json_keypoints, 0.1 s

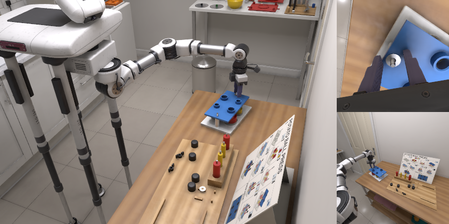R 765 331 88, 0 -1 -100, 52 -86 0, 34. Base. Camera 1006 -1050 967, -34 74 -58, 92 38 -6
{"arm": {"points": [765.3, 331.5, 208.0, 751.2, 354.1, 87.9, 779.3, 307.5, 88.2]}, "base": [0.0, 0.0, 0.000]}

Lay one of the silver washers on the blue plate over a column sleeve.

{"arm": {"points": [764.8, 332.4, 209.0, 750.6, 355.0, 88.9, 778.8, 308.4, 89.2]}, "base": [-0.1, 0.0, 0.000]}
